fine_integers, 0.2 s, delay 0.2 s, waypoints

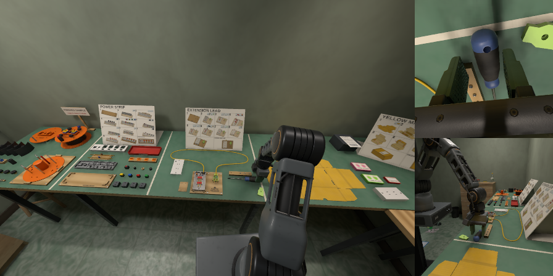R 473 -160 47, 0 0 -100, -99 11 0, 46. Base. Camera 24 162 745, 75 -4 -66, -6 -100 0
47306,-15972,4743,-20959,23383,70,4582,0,0,0

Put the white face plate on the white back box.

47318,-15773,6143,-20965,23398,114,4582,31,0,-8
